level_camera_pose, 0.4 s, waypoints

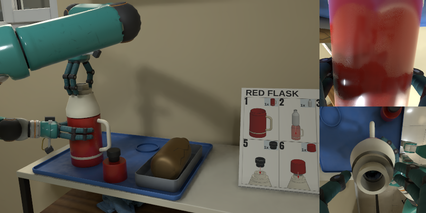R -267 163 982, -2 100 0, -35 -1 -94, 75, tips 0 -46 145, 12 45 146, -12 45 146. L -266 305 983, 90 14 41, -41 -1 91, 104, tips 0 61 146, 12 -61 147, -12 -60 147. Base. Camera 431, -1 23 97, 100 3 0
R433541496498600500465499406075t500500500i500500500m500500500 L434576496590514541459499591104t500500500i500500500m500500500 B500500500

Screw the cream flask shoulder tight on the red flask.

R433541495498600500465499406061t500508500i500492500m500492500 L434576496590515541459499591090t500457497i500535499m500536499
